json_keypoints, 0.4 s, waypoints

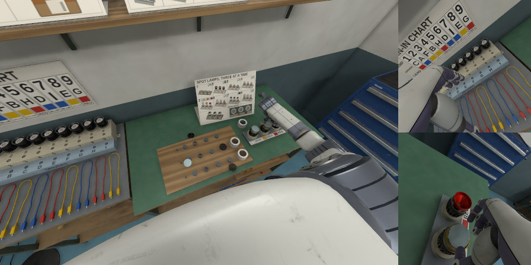R 439 -625 99, 5 -2 -100, -25 -97 0, 30, tips 16 16 107, 16 78 108, 6 43 74, -10 40 66, -21 39 60. L 412 470 401, 0 0 -100, -100 0 0, 96, tips 15 12 123, 21 -106 124, 4 -106 125, -13 -107 122, -28 -104 102. Base. Head -22 55. Camera 117 -27 746, 53 -21 -82, -37 -93 0
{"right": {"points": [432.6, -623.4, 219.1, 445.2, -601.0, 99.3, 432.5, -649.6, 99.4], "thumb": [16.1, 15.5, 107.4], "index": [16.3, 78.2, 107.6], "middle": [6.4, 43.3, 74.2], "ring": [-9.7, 40.1, 66.0], "little": [-21.2, 38.8, 59.6]}, "left": {"points": [412.3, 469.6, 520.8, 354.3, 469.6, 400.8, 470.3, 469.6, 400.8], "thumb": [15.0, 12.0, 123.1], "index": [21.1, -105.7, 124.2], "middle": [4.0, -106.2, 125.3], "ring": [-12.6, -106.9, 121.5], "little": [-28.2, -104.4, 102.2]}, "base": [0.0, 0.0, 0.000], "head": [-0.383, 0.960]}

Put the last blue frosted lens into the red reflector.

{"right": {"points": [432.3, -622.6, 206.6, 445.9, -601.1, 86.7, 431.4, -648.9, 86.9], "thumb": [16.2, 16.2, 106.9], "index": [16.3, 78.3, 107.6], "middle": [6.5, 43.5, 73.9], "little": [-21.0, 38.9, 59.4]}, "left": {"points": [412.5, 469.6, 520.8, 354.4, 469.6, 400.8, 470.4, 469.5, 400.8]}, "base": [0.0, 0.2, 0.000], "head": [-0.382, 0.959]}
